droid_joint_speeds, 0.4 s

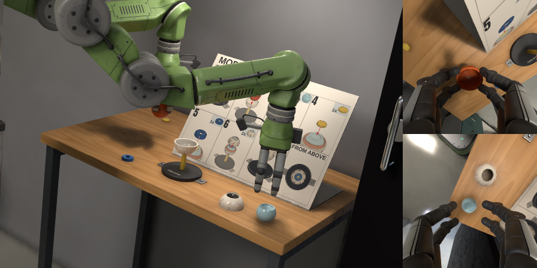R joints 28 -10 46 68 133 131 65, 439 -386 94, 0 0 -100, 76 65 0, 45, tips 18 -31 147, 18 31 147, -18 31 147, -18 -31 147. L joints -18 -13 69 42 138 121 -146, 492 66 120, 1 0 -100, -54 -84 -1, 34, tips 19 24 146, 18 -25 146, -18 -25 146, -18 24 146. Torso joints 803. Base. Camera -632 -1250 667, 66 67 -33, 74 -66 14

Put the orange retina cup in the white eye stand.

[0.00, 0.00, 0.00, 0.00, 0.00, 0.00, 0.00, 0.64, 0.000, 0.000, 0.000, 0.000, 0.000, 0.000, 0.000, 0.000, 0.000, 0.000, 0.000, 0.000, -0.54, -0.17, 0.14, 0.12, -0.07, 0.13, 0.03, 0.85, 0.000, 0.000, 0.000, 0.000, 0.003, 0.000, 0.000, 0.000, 0.000, 0.000, 0.000, 0.000, 0.000, 0.000, 0.000, 0.000]
